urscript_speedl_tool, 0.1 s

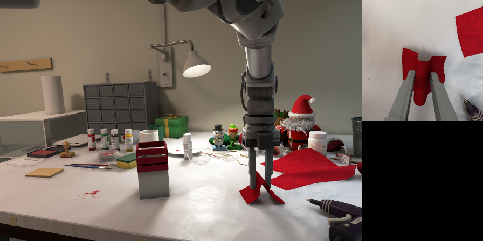R 186 263 604, 0 100 0, 100 0 0, 26. Camera 302, -1 16 99, 100 4 0

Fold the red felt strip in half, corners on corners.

speedl(in_tool([-0.001, 0.000, -0.038, -0.02, 0.01, 0.01]), a=5)
rq_move(203)
